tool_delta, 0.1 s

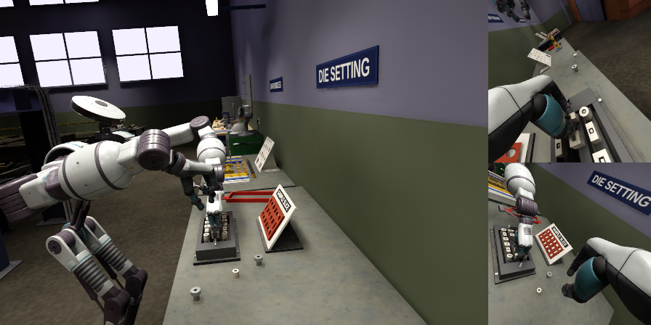R -144 315 899, 14 98 14, 70 -20 69, 9, tips 21 37 153, 24 80 155, 8 54 93. L -165 554 1188, 0 100 -5, -14 5 99, 2, tips 21 -41 153, 24 -72 154, 9 -56 79. Base. Camera 1497, -2 22 98, 100 8 0

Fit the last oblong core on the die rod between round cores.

R500500500500500500501t500500500i499499500m500501500 L500500501500500500499t500501500i500499500m500500500 B500500500
